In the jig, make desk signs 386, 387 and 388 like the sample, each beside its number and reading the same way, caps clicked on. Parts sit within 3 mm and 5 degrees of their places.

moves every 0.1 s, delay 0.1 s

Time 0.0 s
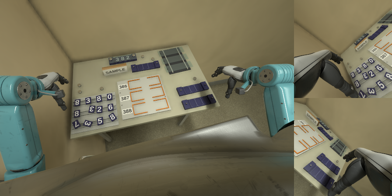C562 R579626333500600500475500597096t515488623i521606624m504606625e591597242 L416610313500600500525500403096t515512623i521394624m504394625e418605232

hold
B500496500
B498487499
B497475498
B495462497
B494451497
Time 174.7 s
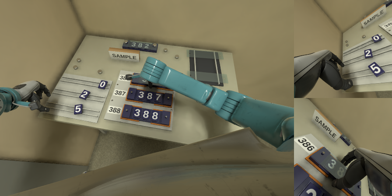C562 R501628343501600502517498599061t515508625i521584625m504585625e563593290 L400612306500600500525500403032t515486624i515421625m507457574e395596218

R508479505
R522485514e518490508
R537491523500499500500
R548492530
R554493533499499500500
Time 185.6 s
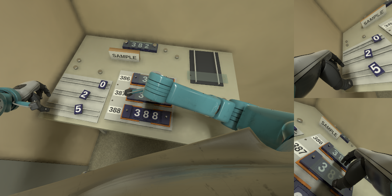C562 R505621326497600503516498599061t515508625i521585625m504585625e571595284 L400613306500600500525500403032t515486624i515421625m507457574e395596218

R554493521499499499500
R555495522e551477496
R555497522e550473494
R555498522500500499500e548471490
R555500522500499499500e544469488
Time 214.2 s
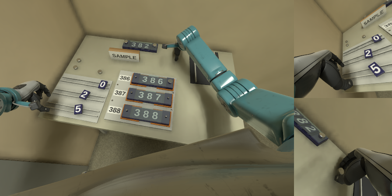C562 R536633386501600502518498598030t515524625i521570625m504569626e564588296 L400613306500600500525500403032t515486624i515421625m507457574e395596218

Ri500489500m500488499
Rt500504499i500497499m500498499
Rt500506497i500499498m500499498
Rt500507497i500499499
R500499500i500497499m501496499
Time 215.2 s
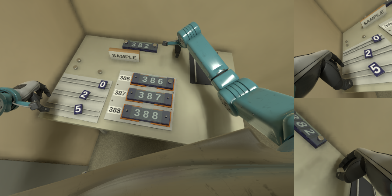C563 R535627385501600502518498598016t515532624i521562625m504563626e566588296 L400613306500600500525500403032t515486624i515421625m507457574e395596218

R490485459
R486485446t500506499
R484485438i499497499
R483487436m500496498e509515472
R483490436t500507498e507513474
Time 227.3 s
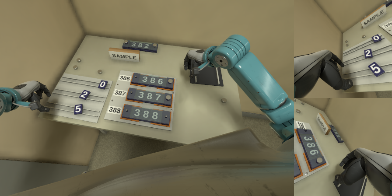C562 R541612342500600500475500597030t515524624i521569626m504569625e597589271 L400613306500600500525500403032t515486624i515421625m507457574e395596218

hold
hold
B500500499
B497498491
B493496477
B489493461
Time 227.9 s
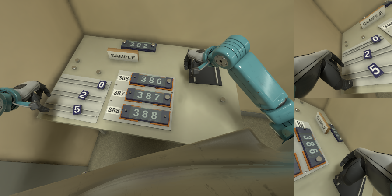C563 R541612342500600500475500597030t515524624i521569626m504569625e598589271 L400613306500600500525500403032t515486624i515421625m507457574e396596218

B485491448
B482489438
B480489432
B480489431
B481489434
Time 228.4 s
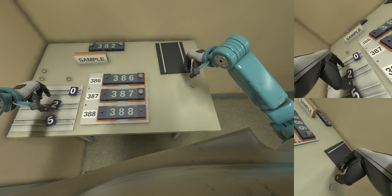C562 R541612342500600500475500597030t515524624i521569626m504569625e597589271 L400613306500600500526500403032t515486624i515421625m507457574e395596218

B483490442
B486492453
B491495467
B495497483
hold
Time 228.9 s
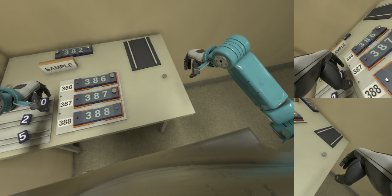C562 R541612342500600500475500597030t515524624i521569626m504569625e597589271 L400613306500600500526500403032t515486624i515421625m507457574e395596218

hold
hold
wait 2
Li500499500
Lt500504501i500495501m499500506
Lt500512502i502486502m498495524
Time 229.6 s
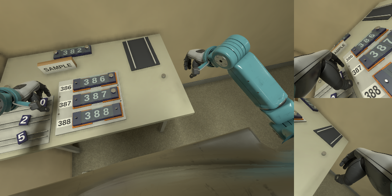C562 R541612342500600500475500597030t515524624i521569626m504569625e597589271 L400613306500600500525500403032t515486624i515420625m507457574e395596218

Lt500520500i504482500m498470544
Lt500521498i503484499m499446543
Lt500515497i502489497m503445527
Li502493498m499468507
Li502496499m499483500
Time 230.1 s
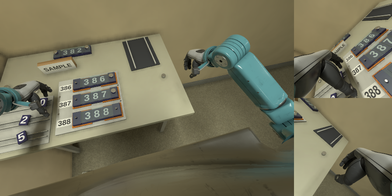C562 R541612342500600500475500597030t515524624i521569626m504569625e597589271 L400613306500600500525500403094t515510623i520397625m506405626e395596218

hold
hold
hold
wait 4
L494497502500499500500t500490501i500508501m500505500
L487494503500497500500t500484501i500514501m500511500
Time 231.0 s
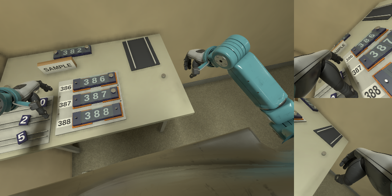C562 R541612342500600500475500597030t515524624i521569626m504569625e597589271 L400613306500600500526500403096t515512623i521395624m504394625e395596218

L478495505500495500500t500483501i500514500m500513500
L471497507500494500500t500486500i500512500m500513500
L467499509501493500500t500486500i500512500m500512500
L467501508501493500500t500487500i500513500m500512500
L467502508500493501500t500488500i500512500m500512500
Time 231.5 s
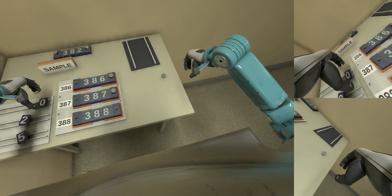C562 R541612342500600500475500597030t515524624i521569626m504569625e597589271 L386611310501600501535500406058t515488624i521416625m504413625e392593221

L468502508500493501500t500490500i500512500m500512500
L468503508500493501500t500498500i500505500m500512500
L467504508501493500500t500499500i500504500m500505500
L467505508501493500500t500498500i500502500m500504500
L468505508500493501500
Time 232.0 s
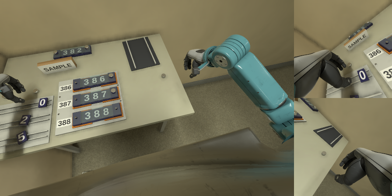C562 R541612342500600500475500597030t515524624i521569626m504569625e597589271 L369612314500600501547501412035t515479624i521429625m504428625e389590225

L468506508500493501500t500499500
L468507508501493501500t500499500
L468507508501493501500t500499500i500502500
L468507508500493501500
L468509508500493501500i500499500
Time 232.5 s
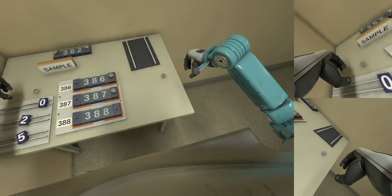C562 R541612342500600500475500597030t515524624i521569626m504569625e597589271 L352616318499600501558501418031t515477624i521431625m504430625e387587232

L468510508501493500500i500499500
L468511508501493500500
L469512508500494501500
L475513507500495501500
L483513505501496501500
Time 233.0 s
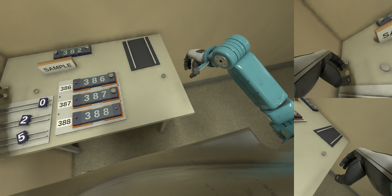C562 R541612342500600500475500597030t515524624i521569626m504569625e597589271 L335622323499600501567501426031t515476624i521430625m504430625e385582241

L491511502
L497510501
L500507500
L501504500
L500502500
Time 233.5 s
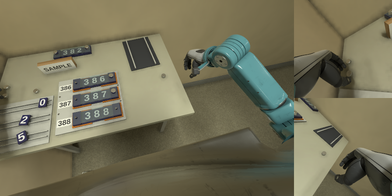C562 R541612342500600500475500597030t515524624i521569626m504569625e597589271 L331627323499600502569502428031t515476624i521431625m504430625e386581243

hold
hold
hold
L499505503
L497509506
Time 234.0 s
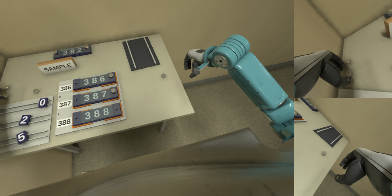C562 R541612342500600500475500597030t515524624i521569626m504569625e597589271 L331628324499600502569502428031t515476624i521430625m504430625e386581244

L497511505
L498509502
L500508499
L500506500
L500504500
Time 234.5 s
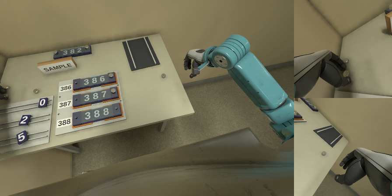C562 R541612342500600500475500597030t515524624i521569626m504569625e597589271 L330633325499600502569502428031t515476624i521431625m504430625e387581246

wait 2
Lt500498500i500502500m500502500
Lt500492500i500508500m500508500
Lt500489500i500512500m500512500
Lt500489500m500511500
Lt500497499i500502499m500500499
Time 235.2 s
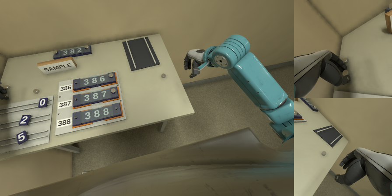C562 R541612342500600500475500597030t515524624i521569626m504569625e597589271 L330633325499600502569502428016t515469625i521439626m504438626e387581246

Lt501494498i500501499m500499499
Lm500500498
L500498500t501492498i500505499m500505499
L500495500t500496499m500505499
L500488500
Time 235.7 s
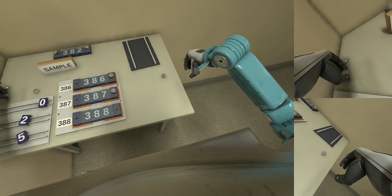C562 R541612342500600500475500597030t515524624i521569626m504569625e597589271 L330632325499600502569502428014t516468624i522439625m504437625e387581246

L503481499t500495499i499503499
L516481495500503500500m500503499
L531486490500505500500
L547488485499508500500
L557488482500509499500t500493498
